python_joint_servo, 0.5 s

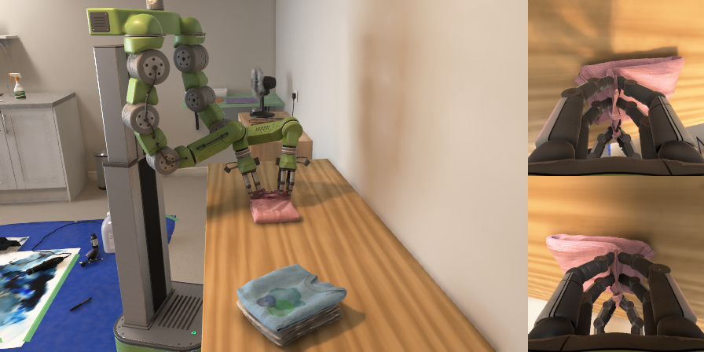R joints -45 -15 25 97 121 121 69, 395 7 67, 31 -11 -94, -30 93 -21, 0, tips 18 -7 147, 18 10 145, -18 10 147, -18 -7 147. L joints -13 12 15 78 147 131 -104, 508 44 66, -6 -24 -97, 30 -93 22, 1, tips 18 6 147, 18 -11 146, -18 -11 147, -18 6 147. Torso joints 784. Base. Camera 731 -1492 688, -18 92 -34, 98 19 -1
right.servo_j([-0.781, -0.256, 0.433, 1.698, 2.105, 2.116, 1.212])
right.gripper.move(0.000)
right.move_thumb(0.018, -0.007, 0.147)
right.move_index(0.018, 0.010, 0.145)
right.move_middle(-0.018, 0.010, 0.147)
right.move_ring(-0.018, -0.007, 0.147)
left.servo_j([-0.219, 0.209, 0.257, 1.354, 2.568, 2.280, -1.819])
left.gripper.move(0.001)
left.move_thumb(0.018, 0.006, 0.147)
left.move_index(0.018, -0.011, 0.146)
left.move_middle(-0.018, -0.011, 0.147)
left.move_ring(-0.018, 0.006, 0.147)
torso.move(0.784)
base.move(0.000, 0.000, 0.000)

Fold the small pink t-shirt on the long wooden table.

right.servo_j([-0.868, -0.205, 0.356, 1.609, 2.060, 2.014, 1.352])
right.move_thumb(0.018, 0.020, 0.131)
right.move_index(0.018, -0.024, 0.125)
right.move_middle(-0.018, -0.027, 0.123)
right.move_ring(-0.018, 0.029, 0.123)
left.servo_j([-0.155, 0.185, 0.195, 1.358, 2.755, 2.114, -1.796])
left.gripper.move(0.000)
left.move_thumb(0.018, -0.021, 0.131)
left.move_index(0.018, 0.025, 0.125)
left.move_middle(-0.018, 0.026, 0.124)
left.move_ring(-0.018, -0.029, 0.123)
